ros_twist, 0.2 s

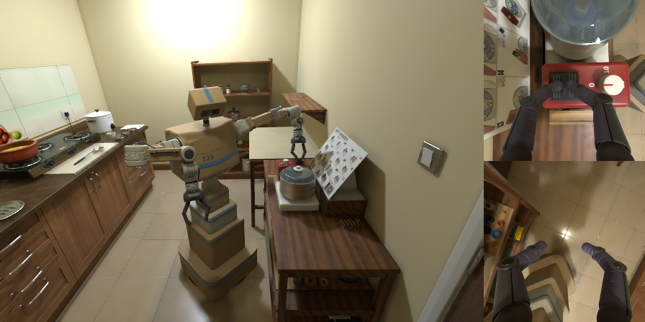R 397 -339 143, 31 -14 -94, -42 -91 0, 57, tips 0 -37 146, 0 37 146. L 417 418 201, 34 -32 -88, -69 -73 0, 3, tips 0 10 145, 0 -9 146. Base. Camera 1148 -728 822, -67 60 -43, 68 73 -4

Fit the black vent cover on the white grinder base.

right_twist: {linear: {x: 0.000, y: 0.000, z: 0.000}, angular: {x: 0.00, y: 0.00, z: 0.00}}
right_gripper: {position: 0.057}
right_thumb: {thumb_x: 0.000, thumb_y: 0.000, thumb_z: 0.000}
right_index: {index_x: 0.000, index_y: 0.000, index_z: 0.000}
left_twist: {linear: {x: 0.001, y: -0.002, z: -0.034}, angular: {x: 0.00, y: 0.00, z: 0.00}}
left_gripper: {position: 0.000}
left_thumb: {thumb_x: 0.000, thumb_y: 0.000, thumb_z: 0.000}
left_index: {index_x: 0.000, index_y: 0.000, index_z: 0.000}
cmd_vel: {linear: {x: 0.000, y: 0.000}, angular: {z: 0.00}}
